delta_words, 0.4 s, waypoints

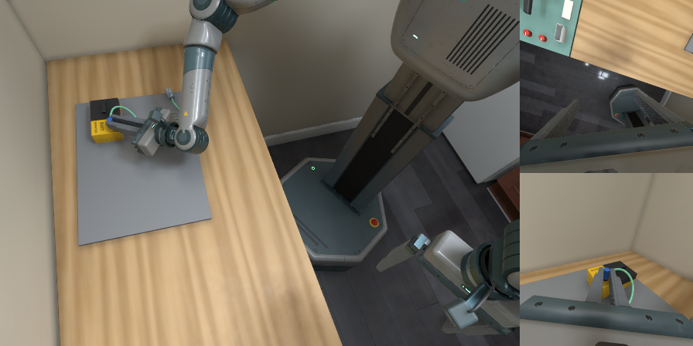R -326 800 568, -89 29 35, 37 0 93, 13. L 335 572 86, 0 100 0, -70 0 71, 128. Base. Camera 1739, 10 88 47, 99 -11 0

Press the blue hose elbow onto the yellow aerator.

R right 2 down 17 near 1 tipaway 0 close 13 L right 2 B500500500
